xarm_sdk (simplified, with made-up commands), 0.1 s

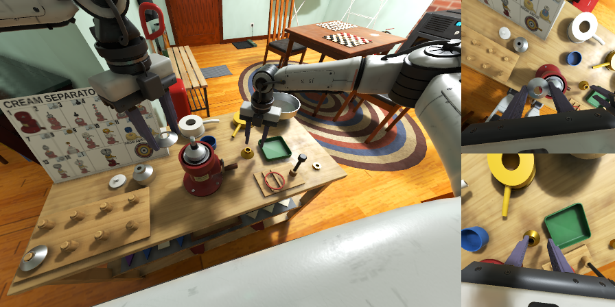R 528 -227 57, 0 0 -100, -56 -83 0, 50. L 450 68 244, -1 1 -100, 66 -75 -1, 57. Base. Head -15 52. Camera 143 -20 521, 60 -16 -78, -26 -96 0
right.set_servo_cartesian([527.6, -226.7, 57.4, -180.0, -0.2, -34.2])
right.set_gripper_position(331)
left.set_servo_cartesian([450.3, 68.1, 243.9, -179.5, 0.0, 41.1])
left.set_gripper_position(379)
base.move(0.0, 0.0, 0.0)
head.move(-15.3, 51.6)

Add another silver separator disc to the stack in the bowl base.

right.set_servo_cartesian([527.6, -226.7, 57.5, -179.9, -0.2, -34.2])
left.set_servo_cartesian([454.7, 23.7, 245.3, -179.9, 0.0, 41.0])
left.set_gripper_position(355)
